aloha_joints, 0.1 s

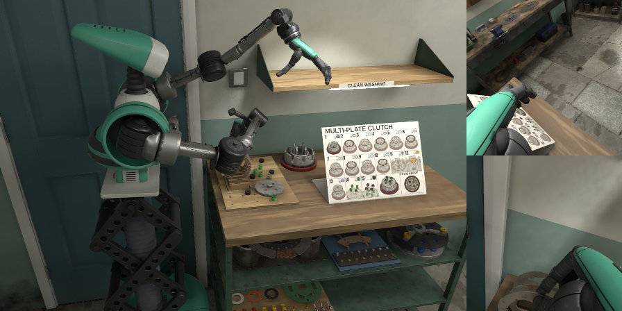R joints 73 -1 -76 68 107 -59 -24, 379 241 156, -41 20 -89, 7 98 18, 0, tips 15 40 124, 17 52 126, 7 44 63, -10 41 57, -21 41 51. L joints 112 -5 -52 38 74 -91 25, 564 -86 493, -19 -22 -96, -91 41 9, 96, tips 15 33 109, 21 -126 111, 4 -127 111, -12 -127 108, -30 -123 86. Torso joints 314. Base. Camera 143 -1204 801, 15 88 -44, 99 -17 0
[1.956, -0.081, -0.904, 0.657, 1.298, -1.596, 0.438, 1.00, 0.015, 0.033, 0.109, 0.021, -0.126, 0.111, 0.004, -0.127, 0.111, -0.012, -0.127, 0.108, -0.030, -0.123, 0.086, 1.272, -0.020, -1.330, 1.182, 1.864, -1.034, -0.421, 0.00, 0.015, 0.040, 0.124, 0.017, 0.052, 0.126, 0.007, 0.044, 0.063, -0.010, 0.041, 0.057, -0.021, 0.041, 0.051, 0.314, 0.000, 0.000, 0.000]

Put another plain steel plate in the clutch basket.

[1.946, -0.073, -0.904, 0.676, 1.296, -1.590, 0.456, 1.00, 0.015, 0.034, 0.109, 0.021, -0.126, 0.111, 0.004, -0.127, 0.112, -0.013, -0.127, 0.108, -0.029, -0.123, 0.086, 1.275, 0.042, -1.345, 1.371, 1.815, -0.982, -0.269, 0.00, 0.016, 0.051, 0.121, 0.018, 0.040, 0.122, 0.007, 0.045, 0.062, -0.010, 0.043, 0.056, -0.021, 0.042, 0.050, 0.314, 0.000, 0.000, 0.000]
